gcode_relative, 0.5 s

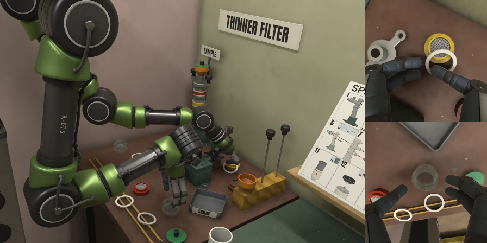R 349 -159 61, 0 0 -100, -17 -99 0, 64, tips 0 -41 140, 12 40 141, -12 40 141. L 658 -49 31, 40 23 -89, 38 -92 -7, 14, tips 0 16 130, 12 -15 130, -12 -15 131. Base. Camera -112 -847 695, 52 74 -42, 83 -56 5

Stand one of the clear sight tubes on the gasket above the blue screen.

T1 G91 G1 X0.0 Y0.0 Z0.0 A0.0 B0.0 C0.0 S63.3
T2 G91 G1 X4.3 Y2.3 Z-9.0 A0.3 B-0.2 C0.6 S13.7
